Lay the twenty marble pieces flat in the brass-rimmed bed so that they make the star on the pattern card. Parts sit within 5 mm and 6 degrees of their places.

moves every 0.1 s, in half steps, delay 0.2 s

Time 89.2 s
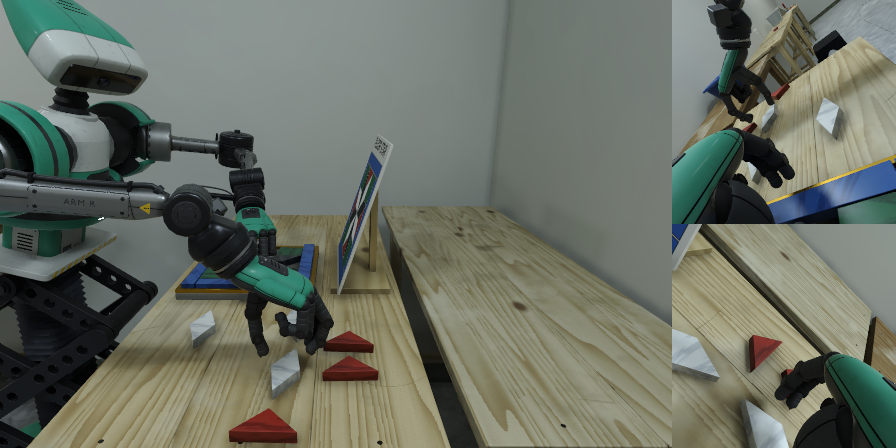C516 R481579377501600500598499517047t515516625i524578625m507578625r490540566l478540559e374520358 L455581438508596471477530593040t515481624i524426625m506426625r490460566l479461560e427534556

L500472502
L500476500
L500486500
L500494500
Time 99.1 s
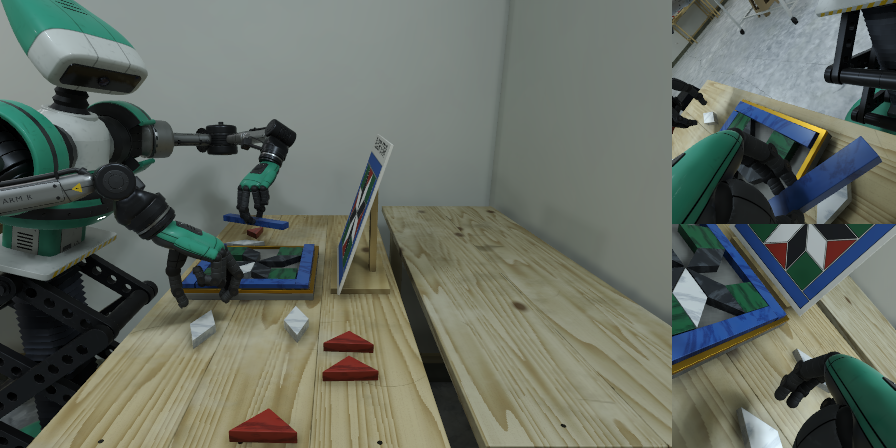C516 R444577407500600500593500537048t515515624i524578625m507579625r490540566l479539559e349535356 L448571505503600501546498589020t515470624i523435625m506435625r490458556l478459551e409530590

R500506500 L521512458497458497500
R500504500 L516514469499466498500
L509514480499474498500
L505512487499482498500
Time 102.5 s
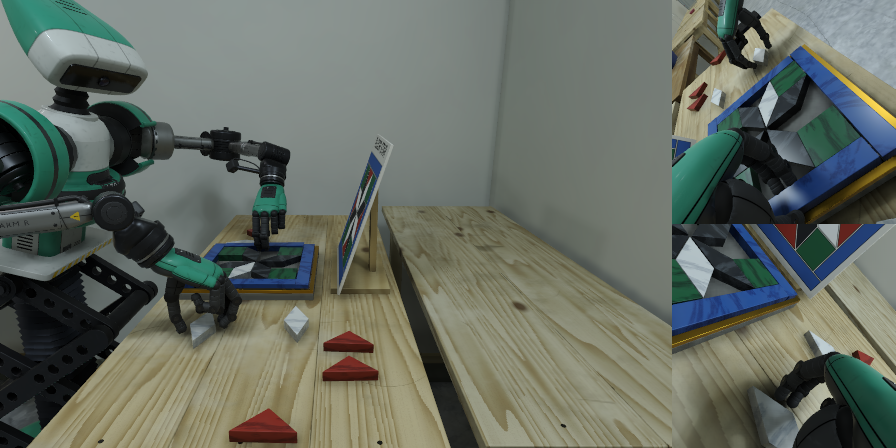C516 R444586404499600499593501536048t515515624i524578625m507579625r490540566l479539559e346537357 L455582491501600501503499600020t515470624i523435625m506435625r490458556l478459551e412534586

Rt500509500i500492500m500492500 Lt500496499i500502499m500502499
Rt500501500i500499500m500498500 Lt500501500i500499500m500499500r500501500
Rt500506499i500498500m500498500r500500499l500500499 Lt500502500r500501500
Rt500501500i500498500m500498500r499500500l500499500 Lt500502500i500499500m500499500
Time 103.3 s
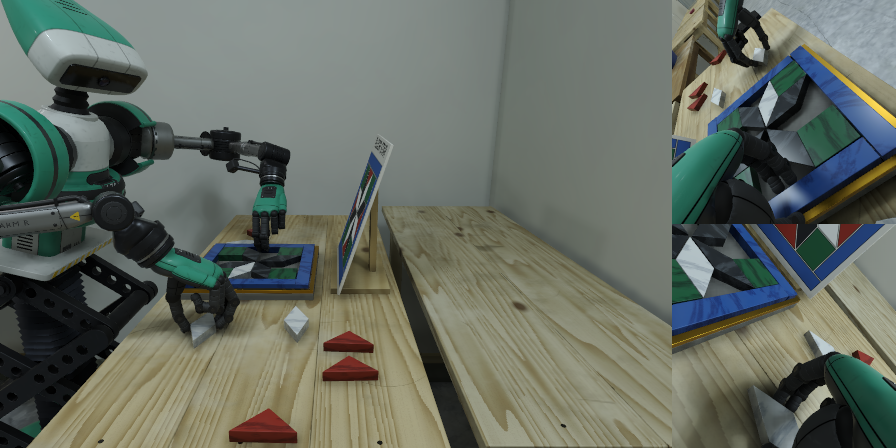C516 R444586404499600499593501536036t515521624i524572625m507572625r490540566l479539559e346537357 L455582492501600501503499600026t515473624i524432625m506432626r490458556l478459551e412534586

Rt501514497i499494499m500496498r501500497l501500497 Lr500501506
Rt501515497i499493499m500494498 L500498500r500501505l501502505
R500492500r500500497l501501497 L500490500l501500504
R500484502r500500497 L500482500r500500502l500500503e502486500
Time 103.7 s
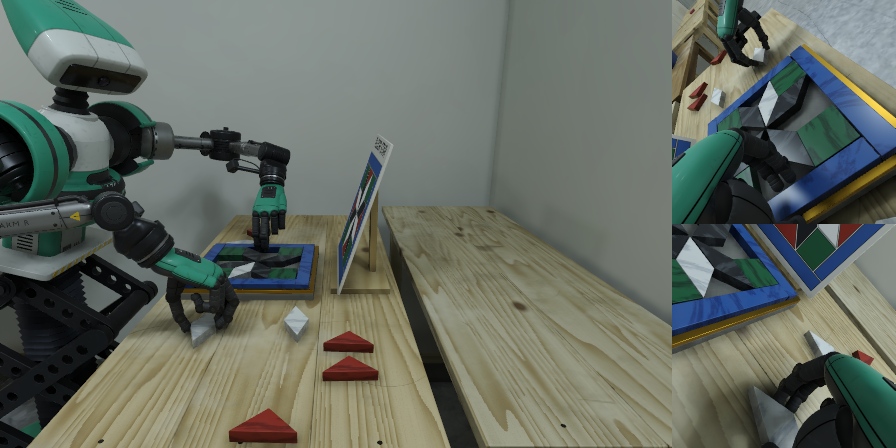C516 R444586404499600499593501536034t515523624i524572625m506572625r490540565l479539558e346537357 L455582492501600501503499600030t515475624i524430625m506430626r490460559l478459553e412534586

R500476506m500493498r500500497l500500498 L498474501500498500500r500500502l500500502
R502472515500504500500r500500497l500500498 L495470505500494500500r500500502
R506466533498508501500 L486464515500486500500r500500502l501500501
R509466546497512503500r500501497l500501498 L480464522500480500500r500500502l501500501
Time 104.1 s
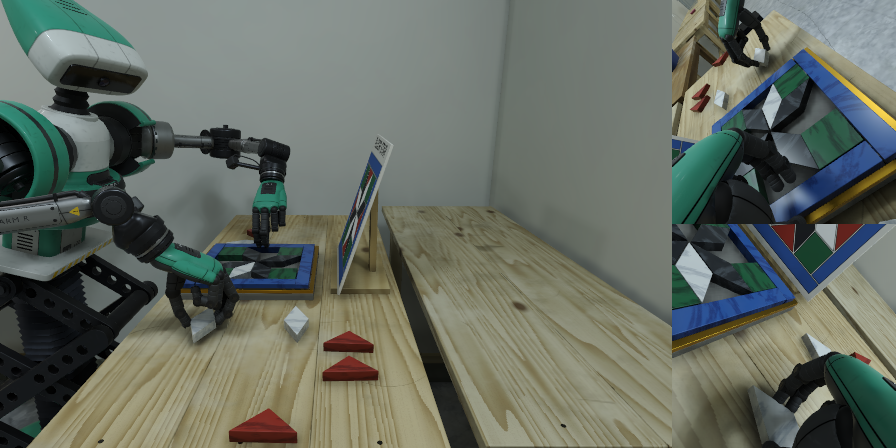C516 R444584405499600499593501536033t515524624i524572625m506572625r490540561l479540555e347537357 L455579492501600501502499600030t515475624i524430625m506430626r490460563l478460557e412532586

R507476535 L485476517500484500500
R502490515500504502500e516498500 L494490507l500501501
Rr499501499l500501498e505516503
Re498522501
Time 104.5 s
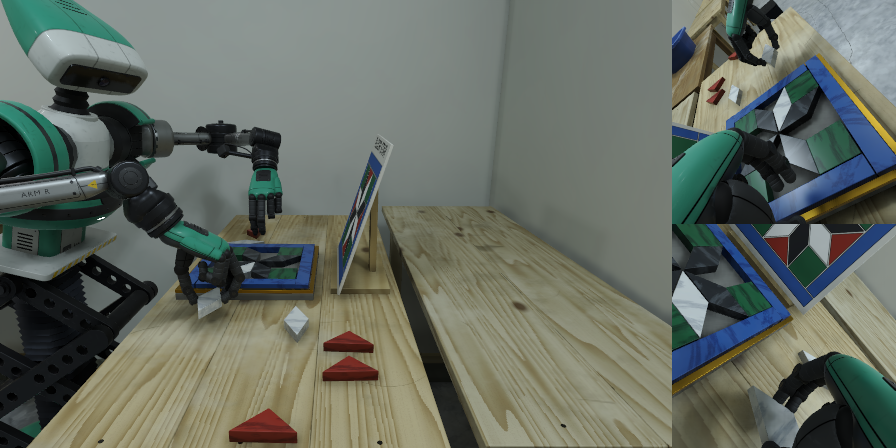C516 R445577412498600498595503530033t515523624i524571625m507572625r491541558l479540553e354532356 L452573495501600501491499600030t515475624i524430625m506430626r490460565l479460559e408529591

Re501526504
R500500502r500501499e501532504
Re502536507
Re502546509
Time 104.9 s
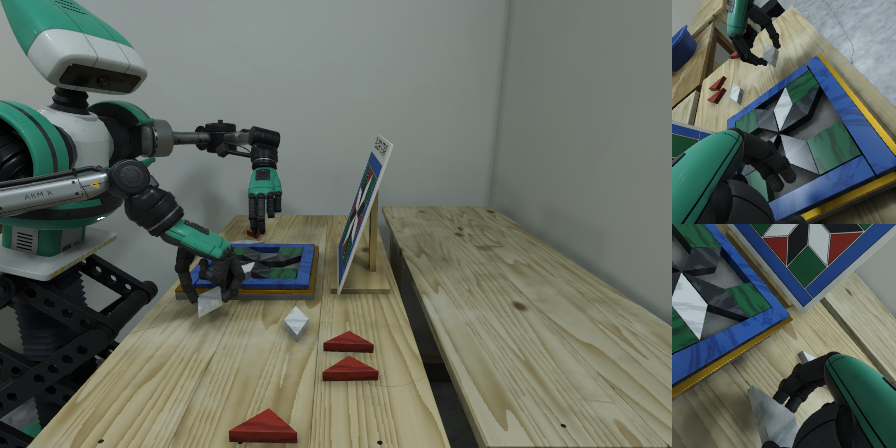C516 R445578412497600498595503530033t515523624i524571625m507572625r490542557l478541551e354536356 L452573495501600501491499600030t515475624i524430625m506430626r490460566l478461560e408529591

R500498500e503554513
R500498502e506562518
R501496502e509566523 Lt500501500i500499500m500499500
R505492522500502500500e526534513 L491498512500492500500t500507500i500494500m500494500
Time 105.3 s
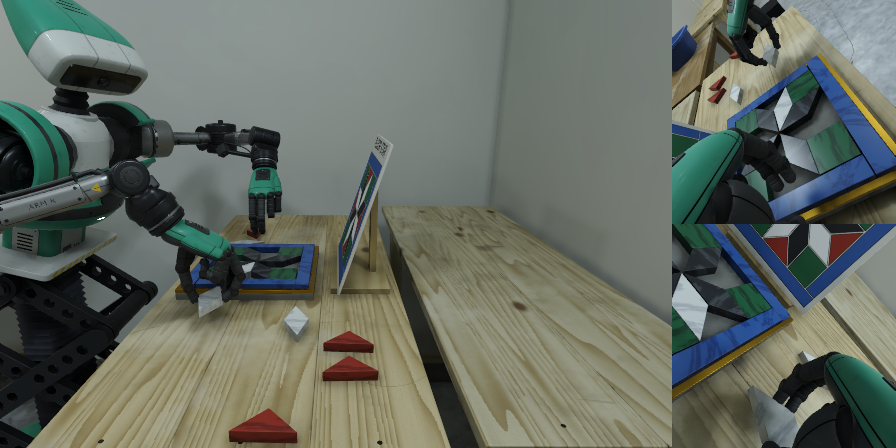C516 R445578412497600498595503530033t515523624i524571625m507572625r490542556l478541551e355545358 L452573495501600501491499600030t515475624i524430625m506430626r490460566l478461560e408529591

R512486549498506500500e551494501 L479494526500480500500i500494500m500494500
R516480566498510501500e575492505 L470492536500472500500
R517478577498512501500e594524526 L467498539500470500500
R520478590498512501500e611552551 L467508539500470500500
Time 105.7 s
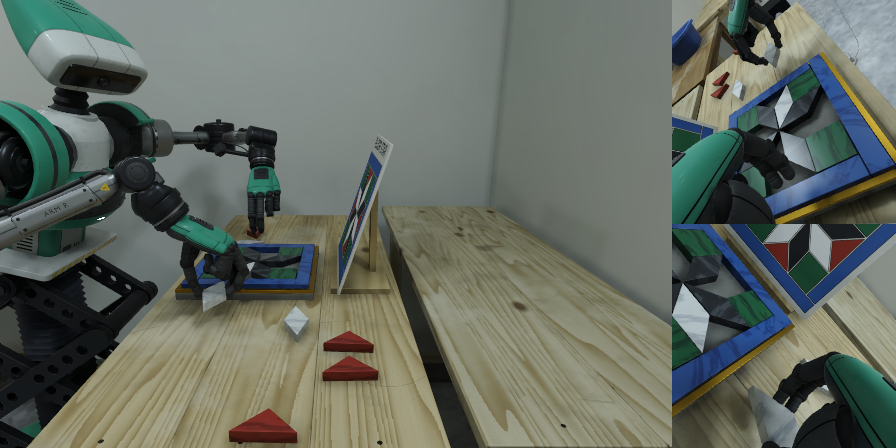C516 R447576417497600498596504528033t515523624i524571625m507572625r490542556l478541551e360552361 L450572497501600501484499599040t515481624i524425625m506425626r490460566l478461560e405528594

R525480602498512501500 L470516536500470500500
R527482610496512501500 L474524530500474500500
R527486619496514501500 L479528524500478502500
R527488621496514501500e611512605 L488526515500484502500
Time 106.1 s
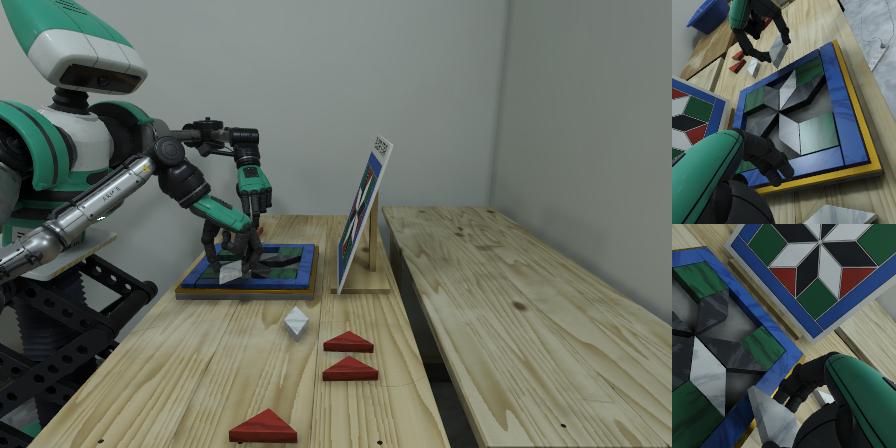C516 R451573434495600496598506519033t515523624i524571625m507572625r490542556l478541551e382560370 L443573505501600501463499593043t515482624i524424625m506424626r490460566l478461560e395527602

R525494618498514501500e599480590 L494522507500490500500
R522500607498514501500e585454570 L498516501
R520506592496514501500e569450559 L498508501
R516510574498512500500e551460552 L498504500
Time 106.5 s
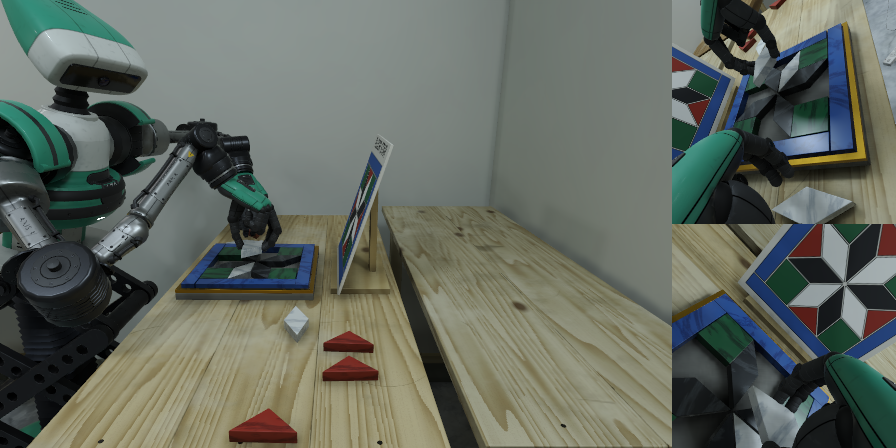C516 R456571459493600494599508509033t515523624i524571625m507572625r490542556l478541551e405562391 L440579508500600501452500588043t515482624i524424625m506424626r490460566l478461560e390528604

R512514557498510500500e533470540
R508516539500506500500e519486530 L500500500
R506514524500504500500
R503512513
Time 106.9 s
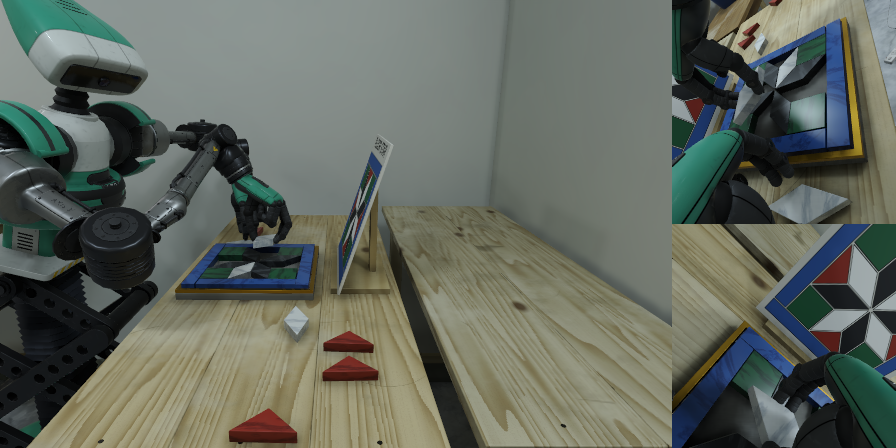C516 R459573475492599491600508499033t515523624i524571625m507572625r490542556l478541551e417553402 L440580509501600501452500588043t515482624i524424625m506424626r490460566l478461560e389529605

R501508504
R500504502
R500502500
hold
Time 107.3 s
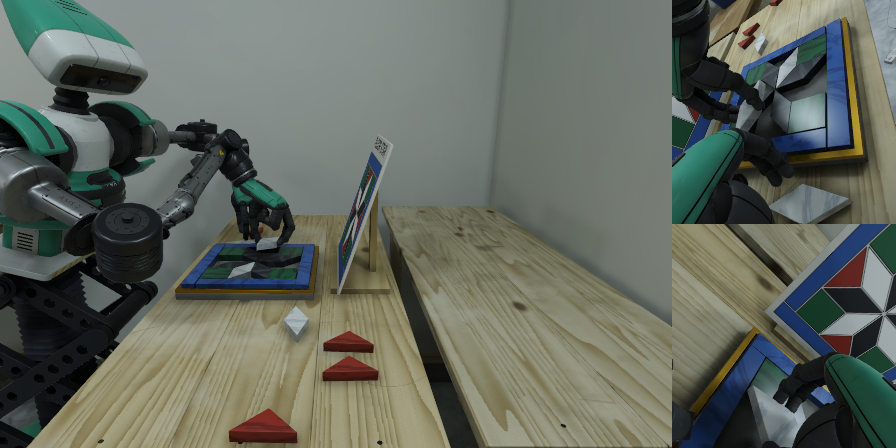C516 R460576478491599491600508498033t515523624i524571625m507572625r490542556l478541551e418553406 L440580509501600501452500588043t515482624i524424625m506424626r490460566l478461560e389528605

hold
hold
R495500495502502500500
R495500488501504502500
R496502491
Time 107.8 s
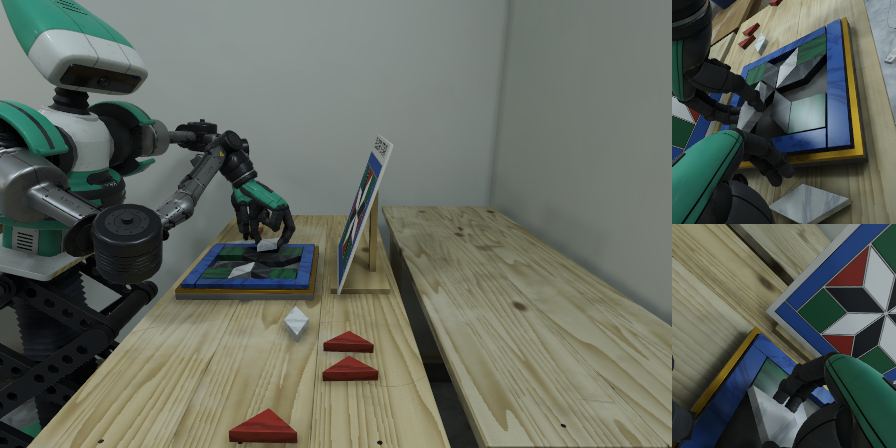C516 R461576478491599491600508498033t515523624i524571625m507572625r490542556l478541551e418553405 L440580509501600501452500588043t515482624i524424625m506424626r490460566l478461560e389528605

R499502496
R498508500
R500512500
R503510503500500498500
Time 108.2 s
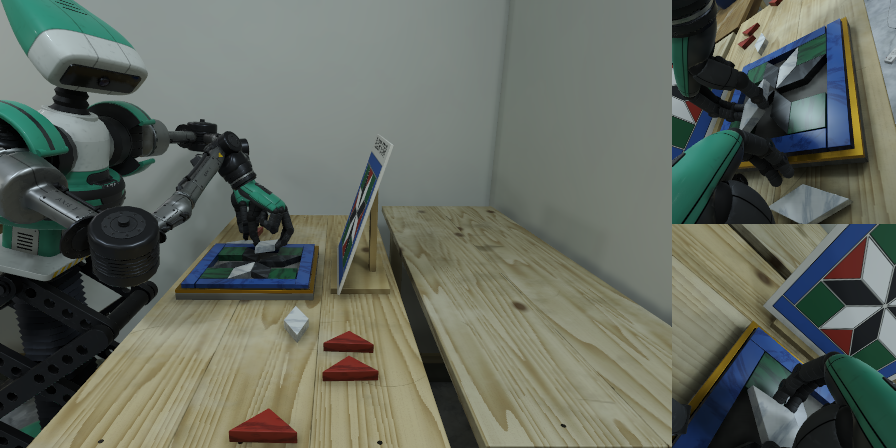C516 R460577477490599492599510496033t515523624i524571625m507572625r490542556l478541551e417554404 L440580509501600501452500588043t515482624i524424625m506424626r490460566l478461560e389528605

R507504504503498497500
R503502503509498490500
R497506497514500485500
R495506495513500489500
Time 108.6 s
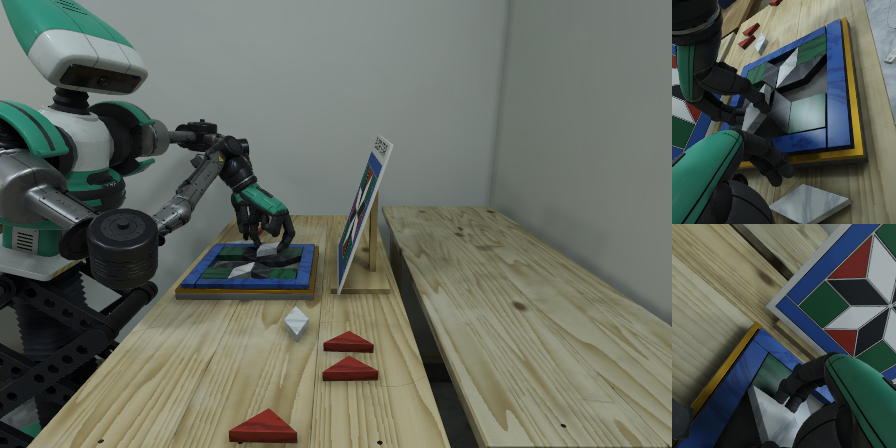C516 R461579478492599493600508497033t515523624i524571625m507572625r490542556l478541551e417555404 L440580509501600501452500588043t515482624i524424625m506424626r490460566l478461560e389528605

R497504495508500494500
R499500496
R497500495
hold
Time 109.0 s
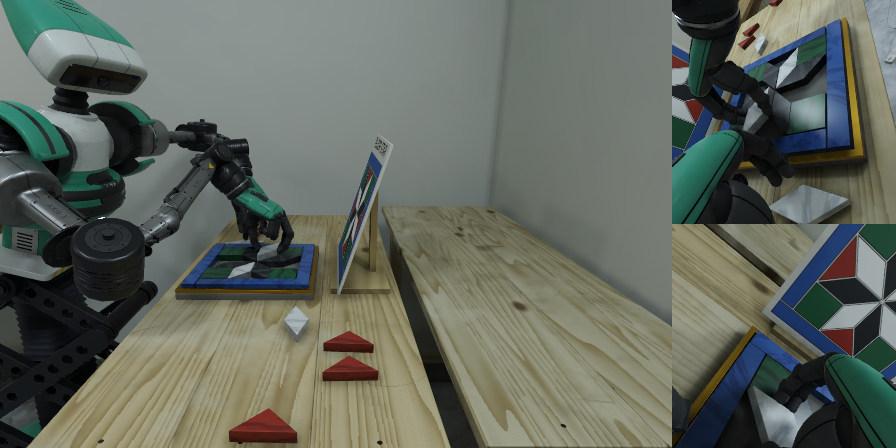C516 R461580477499600501600501497033t515523624i524571625m507571625r490542556l478541551e413557399 L440580509501600501452500588043t515482624i524424625m506424626r490460566l478461560e389528605

Rt501509498i500494499m499496499r500501500
R500500500t500503500i500498500m500498500r500501500
Rt500499500i500501500m500501500r500499500
Rt500499500i500501500r500499500
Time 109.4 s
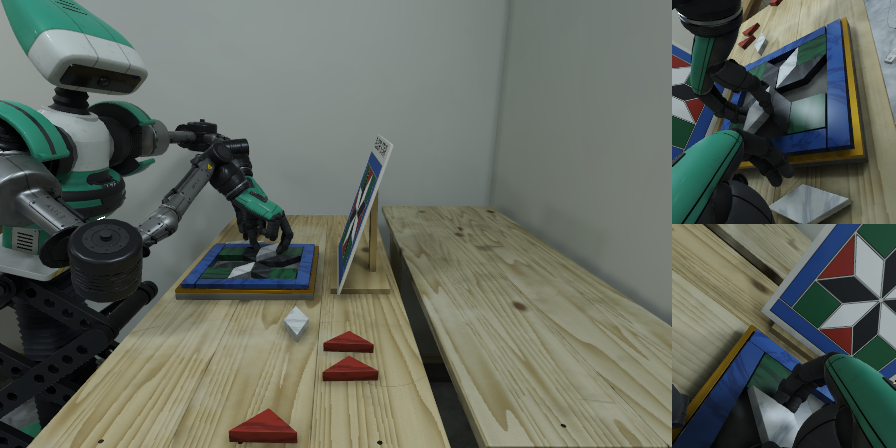C516 R460580476499600501600501497034t515523624i524571625m506572625r490543556l478541551e413557398 L440580509501600501452500588043t515482624i524424625m506424626r490460566l478461560e389528605

Rt500499500i500502500m500502500
Rt500498500i500503500m500503500
Rt500496500i500504500m500503500r500500503l500500503
Rm500502500r500499504l500499503
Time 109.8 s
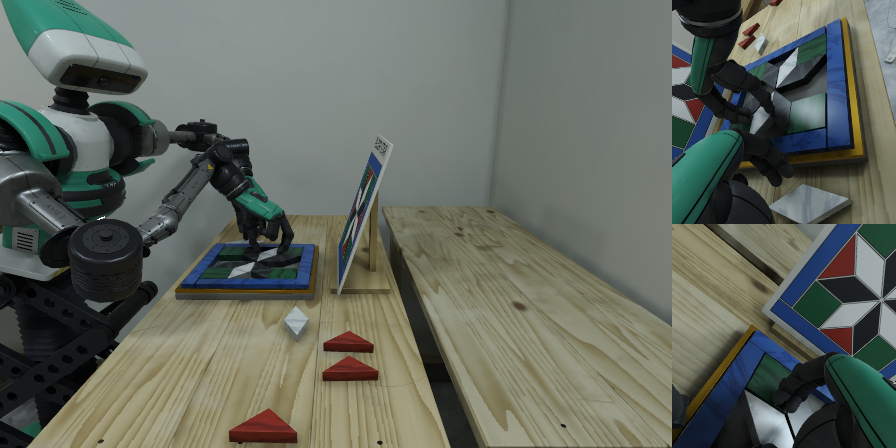C516 R460580476499600501600501497037t515521624i524573625m507573625r490542556l478541551e413558398 L440580509501600501452500588043t515482624i524424625m506424626r490460566l478461560e389528605

Rm500501500r500499507l501498506
Rr500499505l500499504
R500498500t500499500r500499505l500500503
R500490500r500500502l500500502
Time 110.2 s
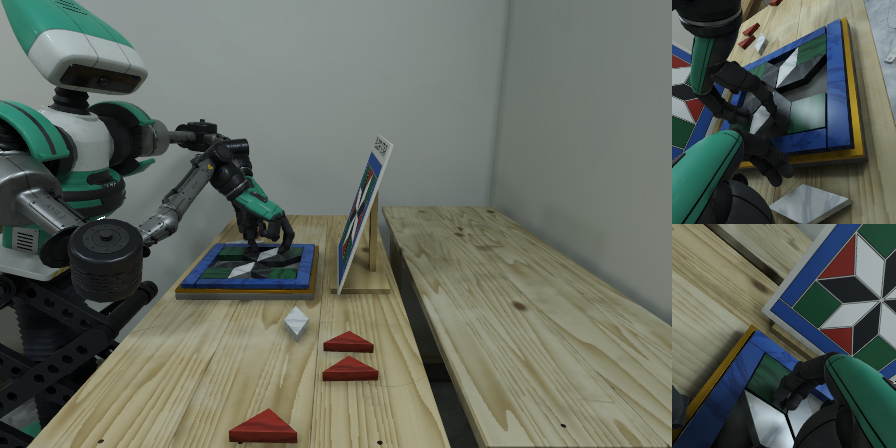C516 R460580476499600501600501497044t515518624i524577625m507576625r490541562l479540556e413558398 L440580509501600501452500588043t515482624i524424625m506424626r490460566l478461560e389528605

R500482500r500500502
R501474494
R504472485500502500500l500500501
R509470463500506500500
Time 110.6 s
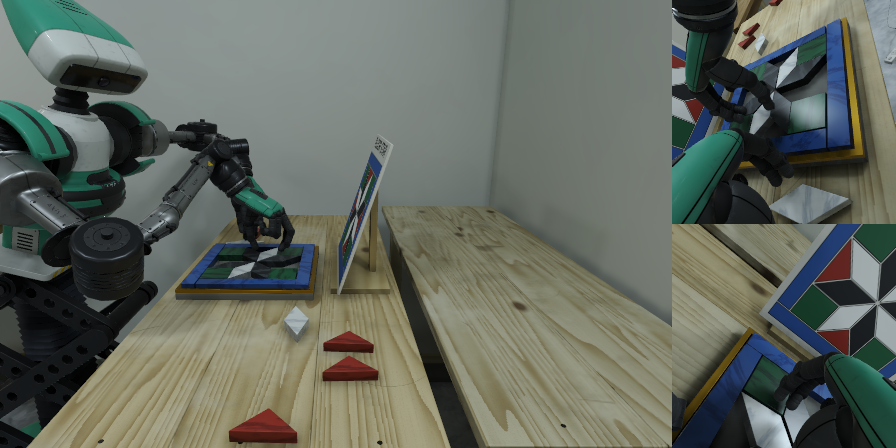C516 R460578476499600501600501497044t515517624i524577625m507576625r490540566l478540558e413557399 L440580509501600501452500588043t515482624i524424625m506424626r490460566l478461560e389528605

R515472442500508500500t500498500i500502500m500502500e489480462
R523476419500510500500l501499501e477478446
R527482404498510500500i500501500
R529490394498512500500
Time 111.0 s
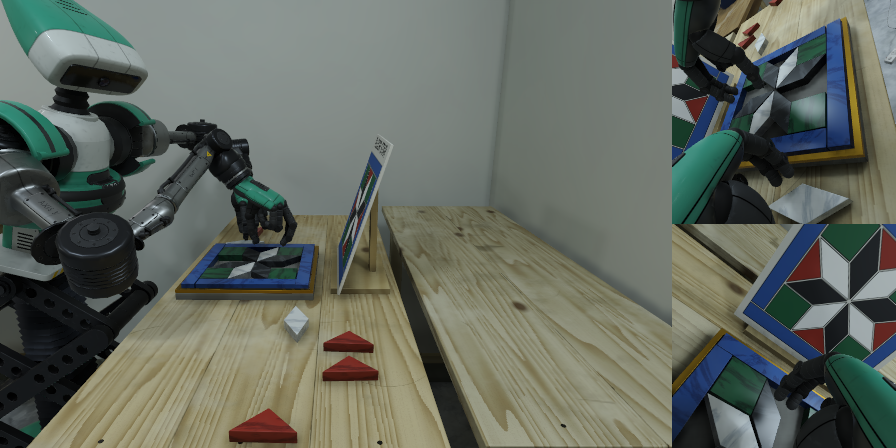C516 R463572468499600501600501493046t515516624i524578625m507577625r490540566l478540559e413554395 L440580509501600501452500588043t515482624i524424625m506424626r490460566l478461560e389529605

R530496390500512502500
R533500389500512502500
R533504389500510500500
R531508388498510500500e449478448
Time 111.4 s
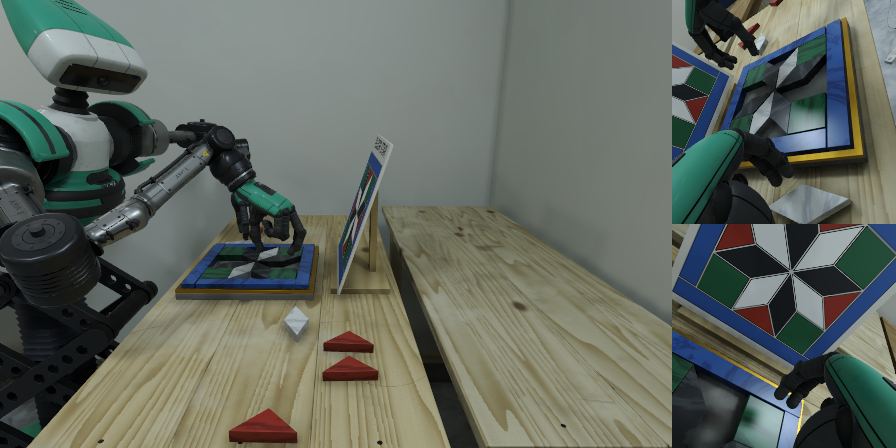C516 R469570446499600501599501485048t515515624i524578625m507578625r490540566l479539560e405551382 L440580509501600501452500588043t515482624i524424625m506424626r490460566l478461560e389528605

R530512390498512500500
R528516398500512500500
R525520411500510500500
R521520427499508498500
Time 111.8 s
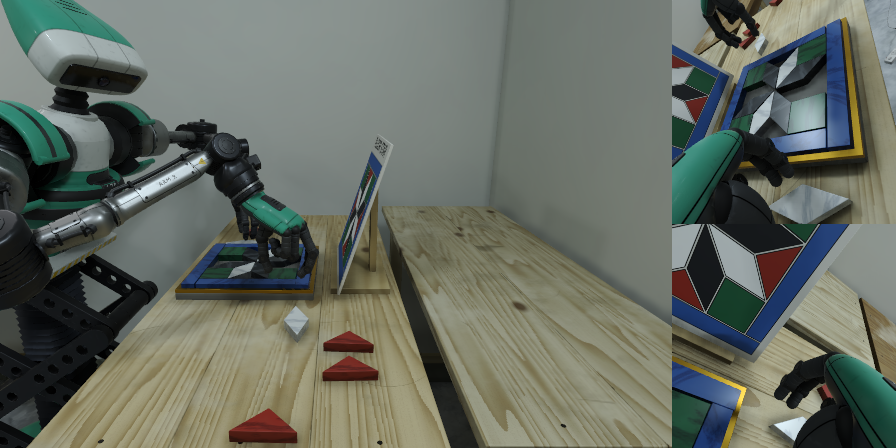C516 R476572423499600500597501477048t515515624i524578625m507578625r490540566l479539560e395547371 L440580509501600501452500588043t515482624i524424625m506424626r490460566l478461560e389528605

R514522444499508498500
R510522461500506500500
R506518475500504500500
R503514486
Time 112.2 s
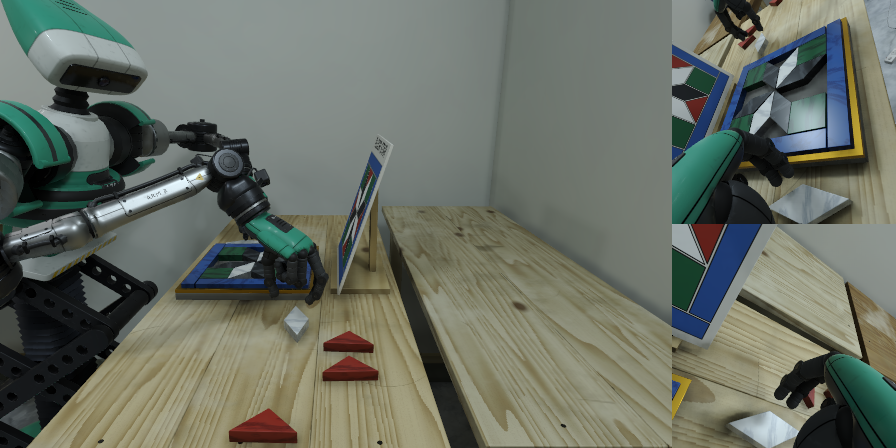C516 R480577408499600500596501471048t515515624i524578625m507578625r490540566l479539560e388546367 L440580509501600501452500588043t515482624i524424625m506424626r490460566l478461560e389528605

R501510494
R500506498
hold
R500500500500502500500
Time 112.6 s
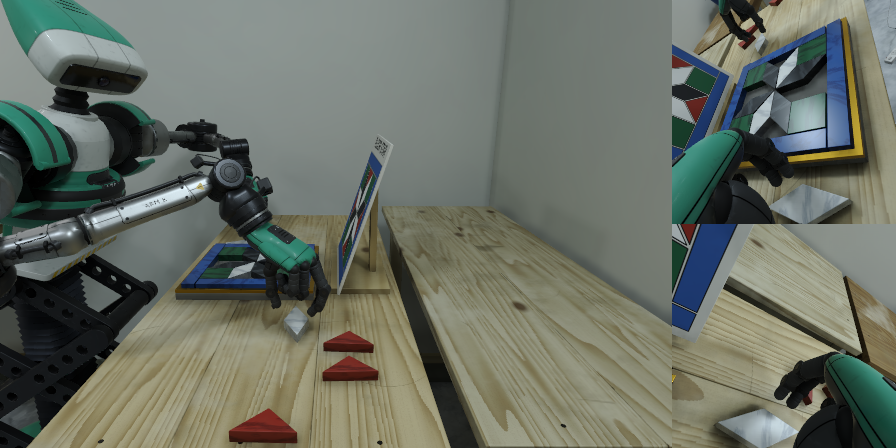C516 R481579406499600500596501470048t515515624i524578625m507578625r490540566l479539560e387546367 L440580509501600501452500588043t515482624i524424625m506424626r490460566l478461560e389528605

hold
hold
R500508502
R499518504
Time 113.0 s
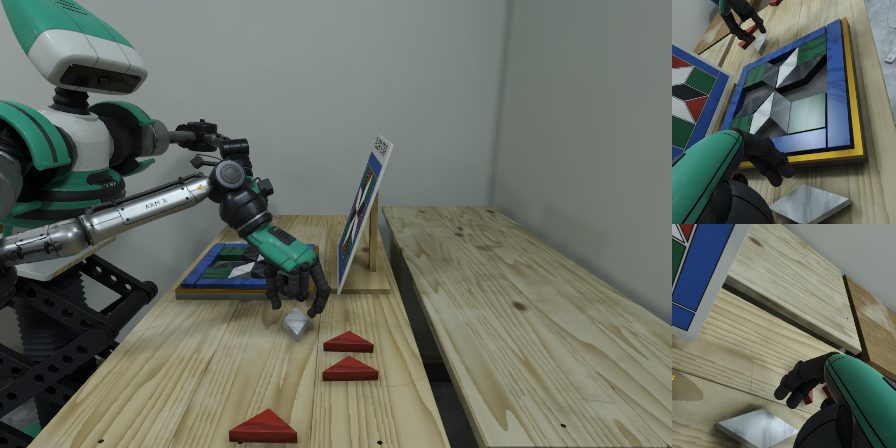C516 R481580406499600500595501470048t515515624i524578625m507578625r490540566l479539560e387546367 L440580509501600501452500588043t515482624i524424625m506424626r490460566l478461560e389528605

R499524504
R500524502
R500520500
R500514500
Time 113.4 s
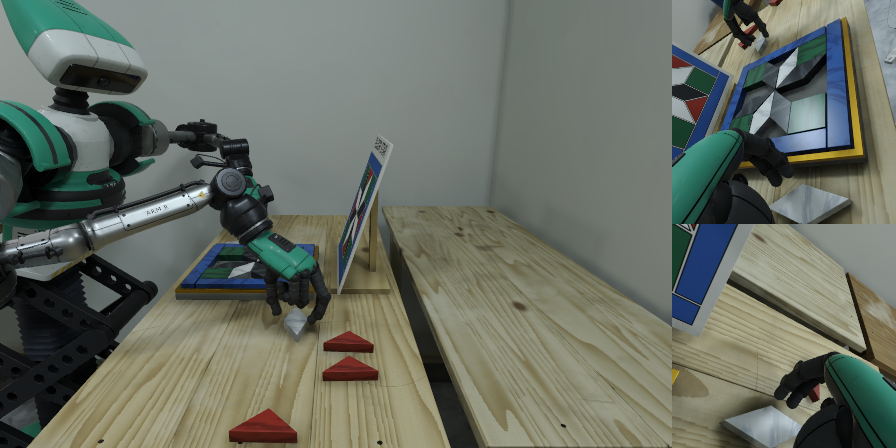C516 R481583406499600500595501470048t515515624i524578625m507578625r490540566l479539560e387547367 L440580509501600501452500588043t515482624i524424625m506424626r490460566l478461560e389528605

hold
R498502500
hold
Rt500503500i500497500m500497500
